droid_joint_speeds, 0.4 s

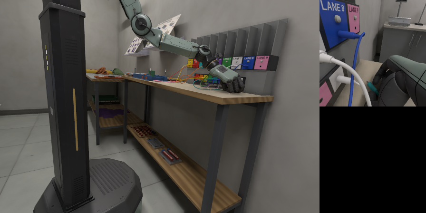R joints 45 22 56 -35 -42 95, 525 -522 848, 47 -18 -86, -35 -94 0, 10, tips 23 36 128, 24 77 130, 8 52 90, -13 48 80. Torso joints 792. Base. Camera -312 -827 934, 69 69 -23, 72 -69 7

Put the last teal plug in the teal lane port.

[0.00, -0.01, 0.02, 0.01, -0.01, -0.01, 1.00, 0.002, 0.022, -0.010, 0.004, -0.024, -0.011, 0.000, -0.002, -0.014, 0.000, 0.000, -0.011, 0.000, 0.000, 0.000, 0.000]
